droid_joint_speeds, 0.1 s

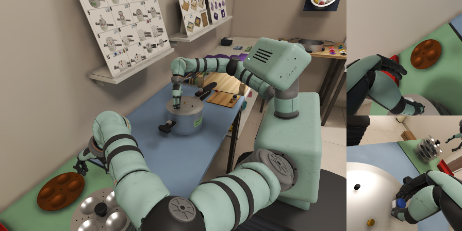R joints 95 61 -66 82 -81 94 91, 547 -145 154, -1 -1 -100, -21 98 -1, 16, tips 12 23 104, 20 51 105, 5 53 105. L joints 135 97 -112 110 -125 83 -139, 542 384 217, 0 0 -100, -91 -41 0, 59, tips 12 -4 104, 18 -75 105, 3 -76 105. Torso joints 165. Base. Camera 113 610 685, 44 -70 -56, -87 -49 -5

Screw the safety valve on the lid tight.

[-0.03, 0.08, 0.04, 0.16, -0.03, -0.19, 0.34, 0.98, 0.000, 0.000, 0.000, 0.000, 0.000, 0.000, 0.000, 0.000, 0.000, 0.00, 0.00, 0.00, 0.00, 0.00, 0.00, 0.00, 0.26, 0.000, 0.000, 0.000, 0.000, 0.000, 0.000, 0.000, 0.000, 0.000, 0.000, 0.000, 0.000, 0.00]
